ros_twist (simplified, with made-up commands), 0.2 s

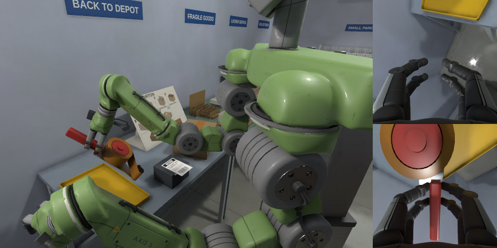R 584 -154 219, 44 -9 -89, -9 99 -15, 15, tips 18 -14 147, 18 17 146, -18 16 145, -18 -15 146. L 562 171 176, 62 -35 -70, -69 17 -70, 27, tips 19 21 146, 18 -22 146, -18 -22 146, -18 22 146. Base. Camera 237 503 614, 1 -91 -41, -100 -3 3

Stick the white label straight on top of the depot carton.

right_twist: {linear: {x: 0.026, y: -0.223, z: -0.110}, angular: {x: 0.20, y: 0.59, z: -0.50}}
right_gripper: {position: 0.000}
right_thumb: {thumb_x: 0.000, thumb_y: 0.000, thumb_z: 0.000}
right_index: {index_x: 0.000, index_y: 0.000, index_z: 0.000}
right_middle: {middle_x: 0.000, middle_y: 0.000, middle_z: 0.000}
right_ring: {ring_x: 0.000, ring_y: -0.005, ring_z: 0.000}
left_twist: {linear: {x: 0.000, y: 0.000, z: 0.000}, angular: {x: 0.00, y: 0.00, z: 0.00}}
left_gripper: {position: 0.028}
left_thumb: {thumb_x: 0.000, thumb_y: 0.000, thumb_z: 0.000}
left_index: {index_x: 0.000, index_y: 0.000, index_z: 0.000}
left_middle: {middle_x: 0.000, middle_y: 0.000, middle_z: 0.000}
left_ring: {ring_x: 0.000, ring_y: 0.000, ring_z: 0.000}
cmd_vel: {linear: {x: 0.000, y: 0.000}, angular: {z: 0.00}}
